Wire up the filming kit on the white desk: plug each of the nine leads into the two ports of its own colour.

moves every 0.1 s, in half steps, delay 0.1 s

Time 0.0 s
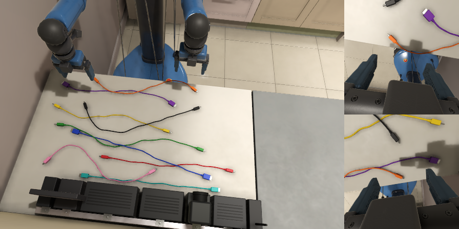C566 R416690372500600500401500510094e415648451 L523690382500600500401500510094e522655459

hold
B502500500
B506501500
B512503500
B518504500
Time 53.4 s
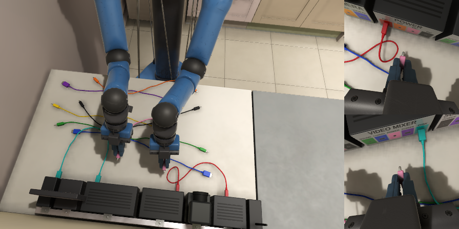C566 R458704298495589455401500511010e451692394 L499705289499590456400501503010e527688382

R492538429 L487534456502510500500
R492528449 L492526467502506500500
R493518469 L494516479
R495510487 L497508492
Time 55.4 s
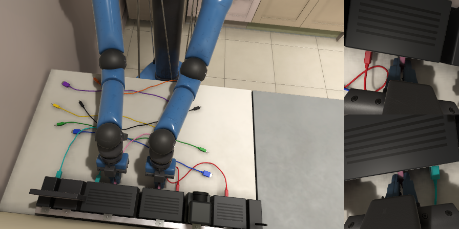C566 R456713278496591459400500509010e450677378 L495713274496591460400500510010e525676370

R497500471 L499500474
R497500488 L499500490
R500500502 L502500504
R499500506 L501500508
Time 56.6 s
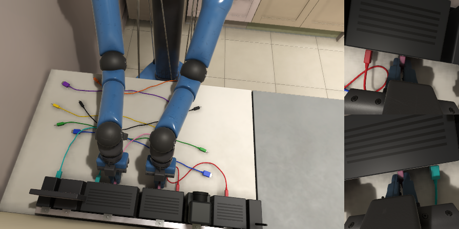C566 R456713278496590457400500509012e450680381 L495713274496590457400500510010e525679373

hold
hold
hold
R500498500
hold
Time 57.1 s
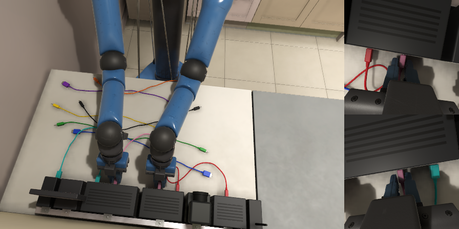C566 R456713278496590457400500510016e450680381 L496713275496590457400500510016e525679373

hold
hold
R500496500 L500496500
R500484500e500484500 L500484500e500484500
R500468500e500466500 L500468500e500466500
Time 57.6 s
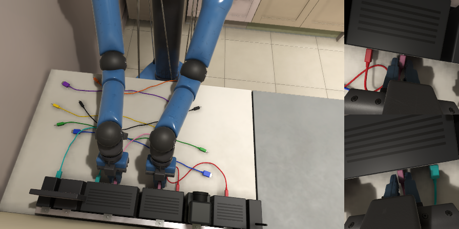C566 R456713278496590457400500510016e450680380 L496712275496590457400500510016e525679373

R500454502e500458500 L500454502e500456498
R502446504e500456498 L500446502e498456498
R500450502e500458498 L500450502e498456498
R500458500e500458498 L500458500e500458500
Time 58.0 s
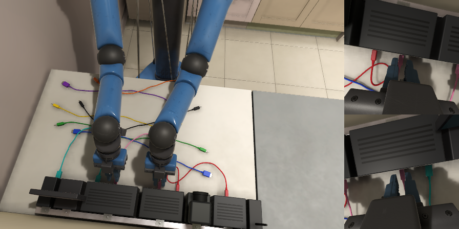C566 R456702279496590457400500510016e450671380 L495701275496590457400500510016e525670372

R500460500e500458500 L500460500e500458500
R500460500e500458500 L500460500e500458500
R500464500e500460500 L500464502e500460500
R500474500e500466502 L502474502e502466502
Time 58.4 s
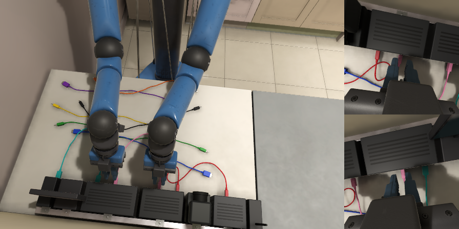C566 R456693278496590457400500510016e450662380 L495693275496590457400500510016e525661372

hold
hold
R500500500
hold
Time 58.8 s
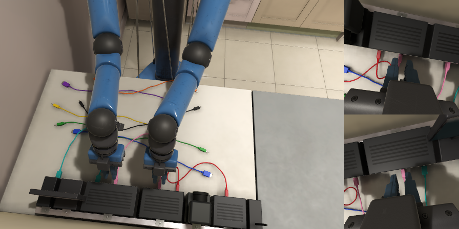C566 R456691278496590457400500510016e450657381 L496691275496590457400500510016e525657373

hold
R495498507500508500513 L504496502500492500513
R486498517500518500500 L512496503500484500500
R474498529500526500500 L523498507500476500500
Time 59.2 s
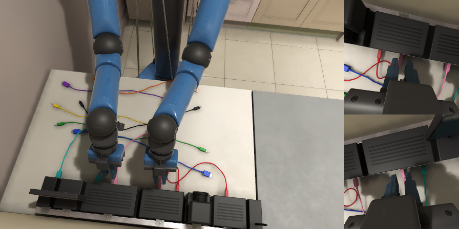C566 R455691279494590457401500514016e450658381 L496690275498590457400500506016e525657373

R463498538500534500500 L533500510500468500500
R459500544500538500500 L537500510500466500500
R456500547502538500500 L539500511500466500500
R456500547502538500500 L541498513500464500500
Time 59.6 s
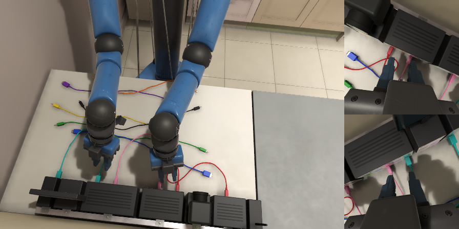C566 R447691288484590460408500539029e449663386 L504690277508590458402500482029e526658374

R456498547500538500500 L541498511500466500500
R454500547500536502500 L541502511502466500500
R454504547502536502500 L541504511502466500500
R456512547502538500500 L541510511500466500500
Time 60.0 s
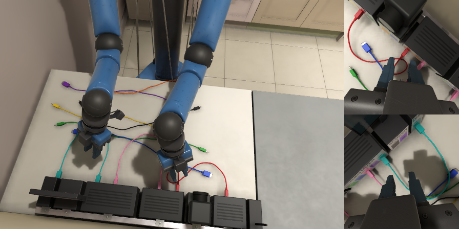C566 R437691299473590467423500564029e447667391 L513691279518591462410500456029e527659374

R456520547500538500500 L541520513500466500500
R456524547500538500500 L541526513500466498500
R454528547502538500500 L539528511500466498500
R454530547502538500500 L539528511500466500500
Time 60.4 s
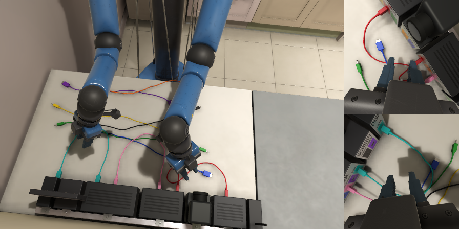C566 R428695309464590476445500584029e445672397 L522695282528591468425500434029e529660375

R456530547500538500500 L539530511500466500500
R456530547500536500500 L541530511500466500500
R456528547500536500500 L541528511500466500500
R459526546500538500500 L537528510500466500500
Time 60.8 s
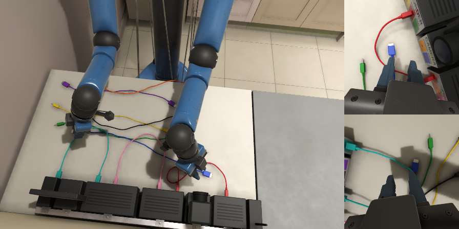C566 R417702320459591488471500596029e442675402 L531702284535591477445500416029e531660374

R461526542500536500500 L535526510500468500500
R472520531502528500500 L525520507500474500500
R484512518502520500500 L515512506500482500500
R493504507500512500500 L508504503500490500500
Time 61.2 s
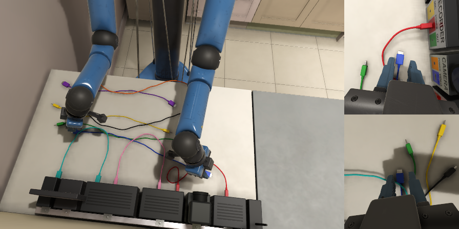C566 R410707328458591498495500600029e439677405 L538708286540591485465500406029e533659372

R498500504
hold
hold
R493506493500502500500 L500506500
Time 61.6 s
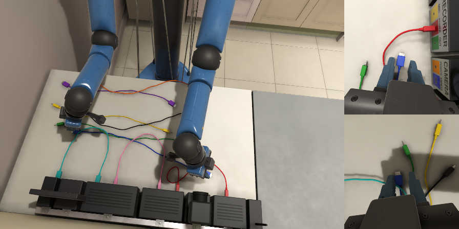C566 R410708329458591500499500600029e439677405 L538708286540591486468500405029e534658372

R485516488 L500518500500502500500
R485532486500502500500 L500534500
R489542489500502500500 L500544500500502500500
R494536495 L500538500
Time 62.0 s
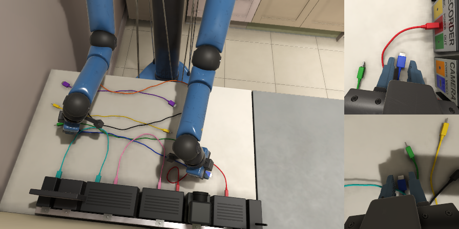C566 R407713326458591501501499600029e438676404 L538714286540591486467500406029e534658372

R500524500 L500526500
R506512501
R512502499 L500502502
R520500500
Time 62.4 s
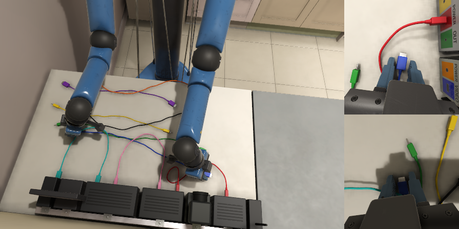C566 R407718326458591501501500600029e438676404 L538718286540591486466500406029e534658372

R526502501
R522502501
R514502500 L500498500
hold
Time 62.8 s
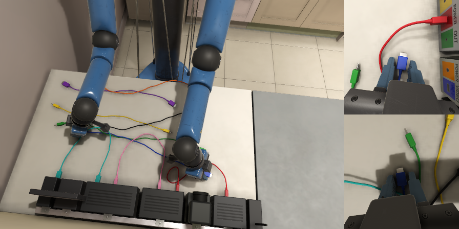C566 R412718326458591501501500600029e440676405 L538719286540591486466500406029e534658372

hold
L500498500500500500471
hold
hold
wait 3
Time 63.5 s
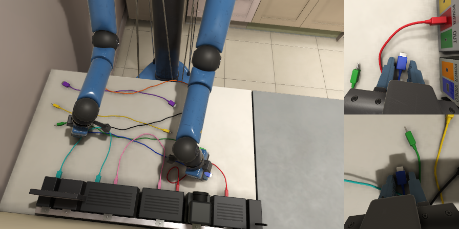C566 R412719326458591501501500600029e440676404 L538718286540591486466500406029e534658372

hold
hold
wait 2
R500500502500502500471
hold
